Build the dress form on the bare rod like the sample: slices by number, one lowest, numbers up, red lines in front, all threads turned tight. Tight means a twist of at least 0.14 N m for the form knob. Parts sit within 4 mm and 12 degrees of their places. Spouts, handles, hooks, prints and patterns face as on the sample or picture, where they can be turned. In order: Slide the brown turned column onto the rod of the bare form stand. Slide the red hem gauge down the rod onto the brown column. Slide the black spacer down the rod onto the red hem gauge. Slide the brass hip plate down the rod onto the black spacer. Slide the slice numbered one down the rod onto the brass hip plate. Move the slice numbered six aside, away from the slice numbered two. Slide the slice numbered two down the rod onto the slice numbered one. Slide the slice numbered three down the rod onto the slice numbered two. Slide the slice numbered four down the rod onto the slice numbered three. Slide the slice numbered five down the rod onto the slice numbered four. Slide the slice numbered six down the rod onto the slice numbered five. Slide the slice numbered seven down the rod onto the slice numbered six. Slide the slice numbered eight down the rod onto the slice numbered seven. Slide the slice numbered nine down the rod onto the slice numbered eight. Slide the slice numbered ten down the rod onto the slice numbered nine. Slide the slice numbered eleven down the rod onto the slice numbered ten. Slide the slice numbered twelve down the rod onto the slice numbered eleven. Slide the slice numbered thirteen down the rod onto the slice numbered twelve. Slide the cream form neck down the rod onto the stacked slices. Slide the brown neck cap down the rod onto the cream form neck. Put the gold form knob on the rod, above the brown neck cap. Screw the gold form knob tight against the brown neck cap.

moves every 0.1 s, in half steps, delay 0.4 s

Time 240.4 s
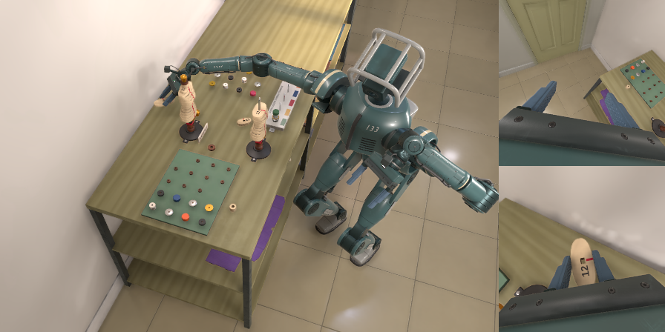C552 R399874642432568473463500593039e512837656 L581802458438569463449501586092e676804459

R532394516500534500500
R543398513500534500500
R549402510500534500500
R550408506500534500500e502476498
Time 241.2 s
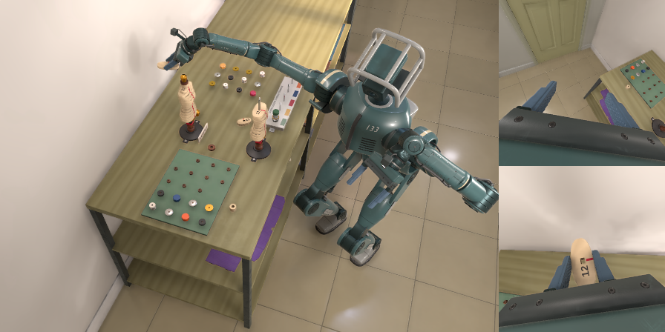C552 R410829650427568508511501599039e515828661 L581802458438569463449501586092e676804459

hold
hold
hold
hold
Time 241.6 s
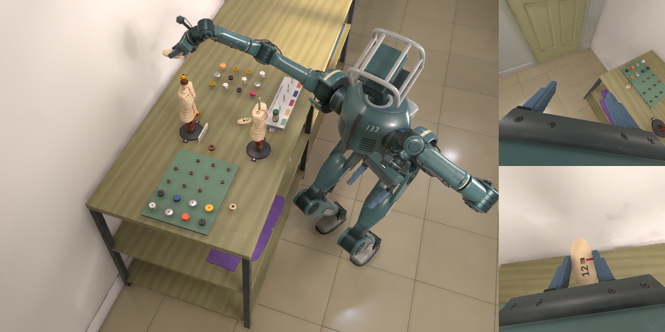C552 R416817651429567519526501597039e514823659 L581802458438569463449501586092e676804459

R498502500
R498502498
hold
hold
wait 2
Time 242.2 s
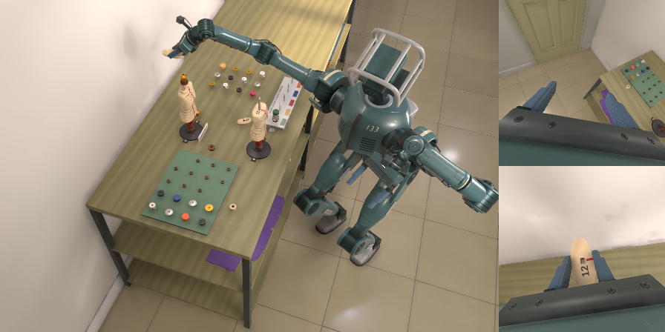C552 R416817651429567519526500596039e514823659 L581802458438569463449501586092e676804459

B500502498
B502505496
B503507493
B504509491
B505511489
B506513488
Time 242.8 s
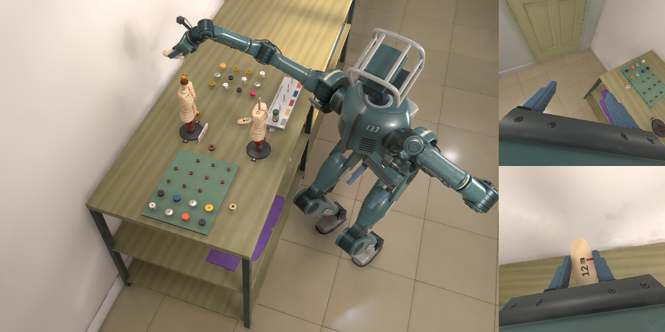C552 R416817651429568519527500596039e514823659 L580802458438569463449501586092e676804459

B507515486
B508518483
B509520481
R500500500 B510522479
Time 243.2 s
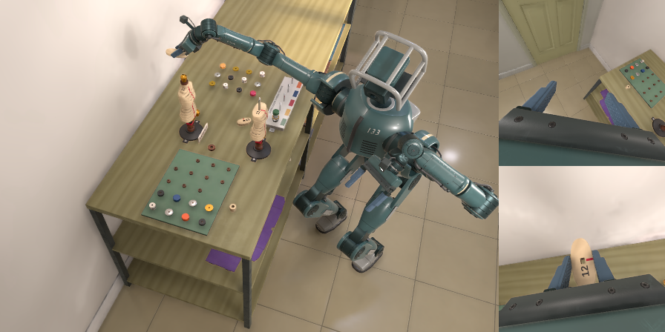C552 R420817653429567521529501596039e518823658 L578802455437569464452501588092e674804454

B511523478
B512525476
B513527474
B514529472
